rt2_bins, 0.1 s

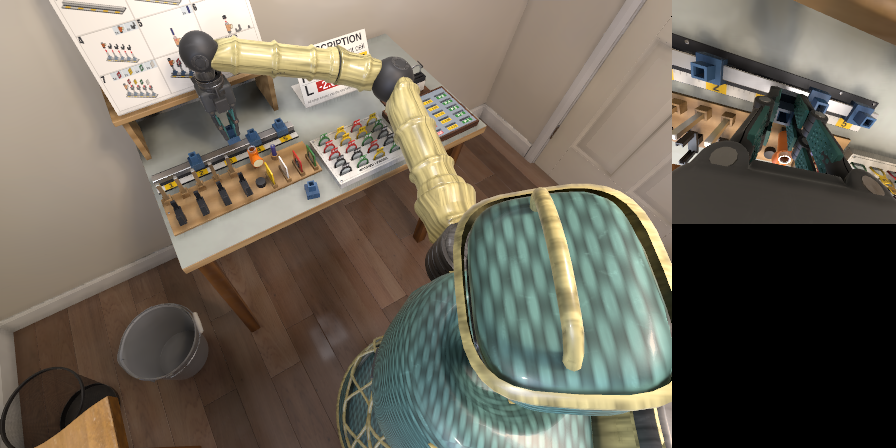R 727 -499 90, -1 0 -100, -70 -71 1, 20. Base. Camera 232 148 817, 14 -49 -86, -97 -26 -1

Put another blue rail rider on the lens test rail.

0 132 132 123 128 128 126 255 128 128 128
